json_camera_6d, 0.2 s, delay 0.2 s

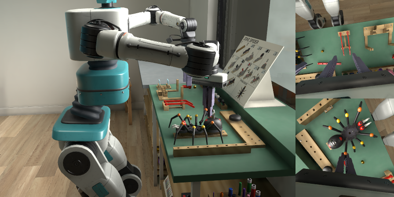R 243 58 1187, 3 95 31, -81 -16 57, 6. L 187 -82 1393, 2 95 31, -7 -31 95, 64. Base. Camera 497, -2 -95 -31
{"right": {"position": [0.243, 0.058, 1.187], "rotation": [-0.590, 0.267, -0.762, -0.807, -0.162, 0.568], "gripper": 0.006}, "left": {"position": [0.187, -0.082, 1.393], "rotation": [-0.997, 0.044, -0.060, -0.071, -0.311, 0.948], "gripper": 0.064}, "base": [0.000, 0.000, 0.000]}

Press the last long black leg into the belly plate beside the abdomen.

{"right": {"position": [0.242, 0.061, 1.186], "rotation": [-0.597, 0.268, -0.756, -0.802, -0.172, 0.572], "gripper": 0.000}, "left": {"position": [0.187, -0.082, 1.393], "rotation": [-0.997, 0.044, -0.060, -0.071, -0.311, 0.948], "gripper": 0.064}, "base": [0.000, 0.000, 0.000]}
